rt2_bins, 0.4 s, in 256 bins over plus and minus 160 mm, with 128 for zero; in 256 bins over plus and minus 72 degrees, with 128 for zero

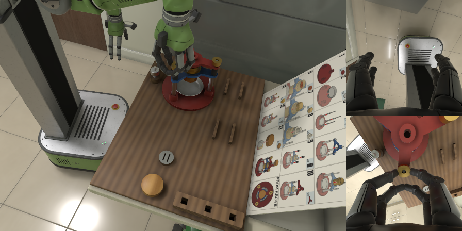R 499 -281 1030, 0 0 -100, 83 -55 0, 20, tips 17 -18 146, 18 18 146, -18 5 141, -18 -5 141. L 209 160 696, 0 0 -100, 0 -100 0, 126, tips 18 74 147, 18 -74 147, -18 -74 147, -18 74 147. Base. Camera 536 -793 1526, -2 58 -81, 99 12 6

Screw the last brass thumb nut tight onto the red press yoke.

0 127 129 128 128 128 115 246 128 128 128 128 128 128 128 128 128 128 128 128 128 128 128 128 128 128 0 128 128 128 128 128 128 128 128 128 128 128 128 128 128 128
